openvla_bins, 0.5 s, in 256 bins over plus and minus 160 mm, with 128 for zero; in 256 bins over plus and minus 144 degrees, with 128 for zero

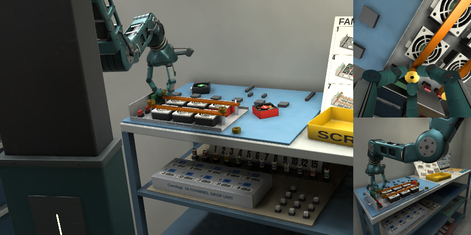R -35 -89 1667, 11 93 35, -48 35 -80, 20, tips 0 -18 152, 16 9 152, -16 9 152. Base. Camera 1444, -11 -93 -35

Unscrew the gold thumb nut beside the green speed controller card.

127 124 126 130 149 136 51 128 121 130 134 133 130 121 133 130 128 128 128
